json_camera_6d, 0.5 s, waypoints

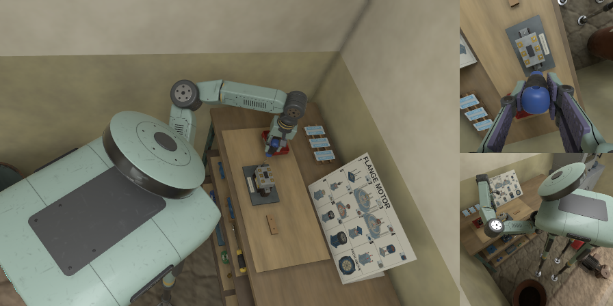R 164 -26 1364, -19 52 83, -97 -22 -8, 31. Base. Camera 1341, 19 -52 -83
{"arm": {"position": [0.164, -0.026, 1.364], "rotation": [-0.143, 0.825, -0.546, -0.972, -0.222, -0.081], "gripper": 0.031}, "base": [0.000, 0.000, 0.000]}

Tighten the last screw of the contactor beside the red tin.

{"arm": {"position": [0.166, -0.030, 1.366], "rotation": [0.852, 0.509, -0.124, -0.488, 0.687, -0.538], "gripper": 0.022}, "base": [0.000, 0.000, 0.000]}
